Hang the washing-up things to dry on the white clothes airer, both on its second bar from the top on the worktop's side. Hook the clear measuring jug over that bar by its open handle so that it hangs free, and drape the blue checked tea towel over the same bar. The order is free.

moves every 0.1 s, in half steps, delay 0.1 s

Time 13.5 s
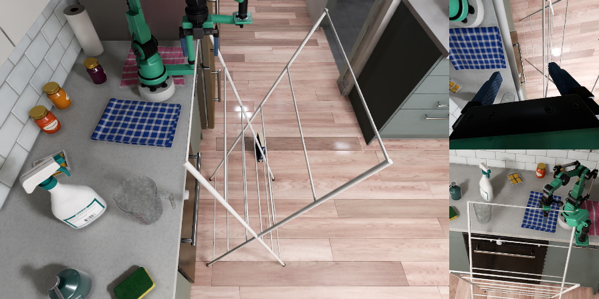C557 R485614409500600500600500504076

hold
R500496500
R500490500
R500476500
R500458500
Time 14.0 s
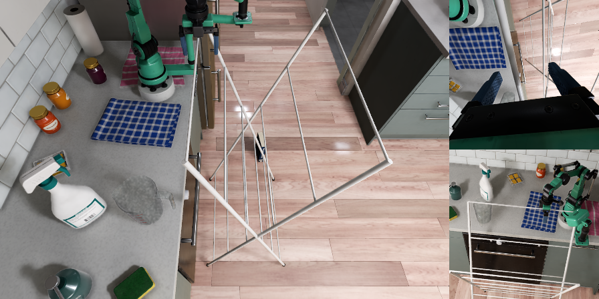C557 R485613409500600500600500504076

R494444499
R487438495
R466448485500496500500
R443468470500492500500
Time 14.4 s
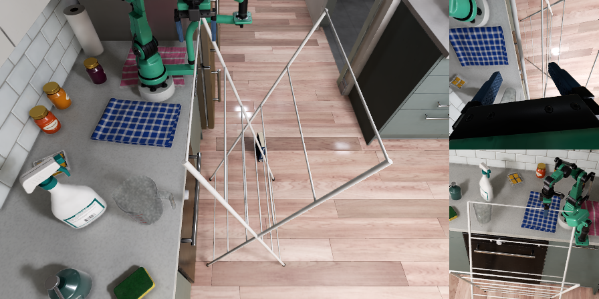C557 R483601408500600500600500505076

R428492455498484500500
R422512441496474499500
R427530428496466501500
R441544419494464501500
